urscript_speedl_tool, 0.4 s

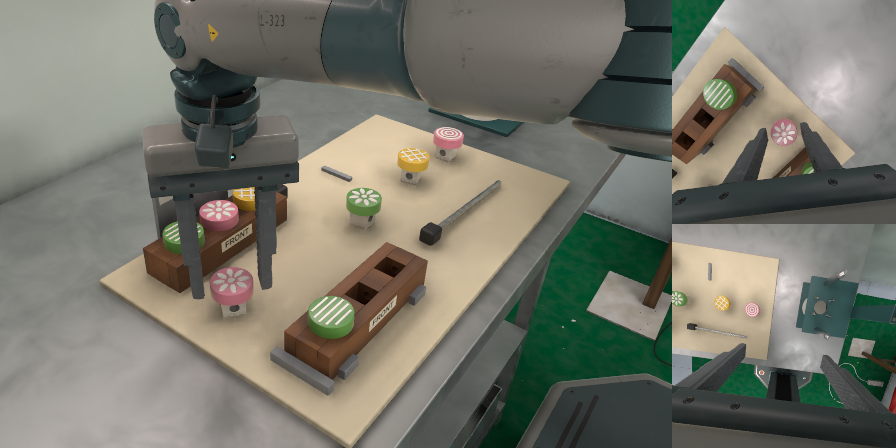R 297 220 875, 0 100 0, 59 0 81, 128. L -88 411 479, 0 100 -1, -96 0 -27, 56. Base. Camera 464, 3 58 82, 100 -4 0

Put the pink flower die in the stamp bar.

speedl(in_tool([0.000, 0.000, 0.000, 0.00, 0.00, 0.00]), a=5) # right
rq_move(0) # right
speedl(in_tool([0.001, 0.001, -0.001, 0.00, -0.02, 0.00]), a=5) # left
rq_move(190) # left
set_base([0.000, 0.000, 0.000])
